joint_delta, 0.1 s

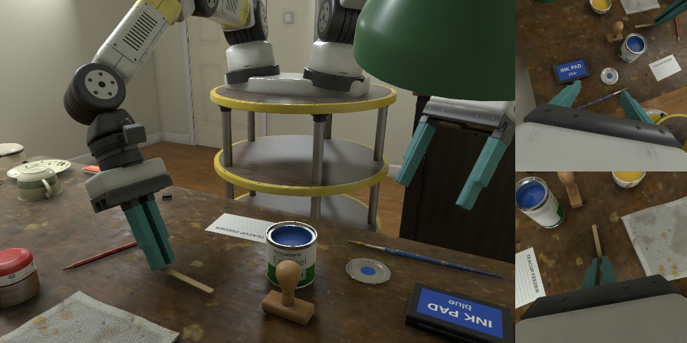R joints -18 79 -17 50 47 50 79, 787 122 750, 10 48 -87, 99 -8 7, 8. L joints 38 38 -7 103 51 35 64, 575 454 851, 43 -25 -87, -50 -87 0, 88. Camera 1128 484 1057, -81 -47 -34, -50 87 -1

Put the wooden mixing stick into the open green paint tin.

R485460508541477463404492
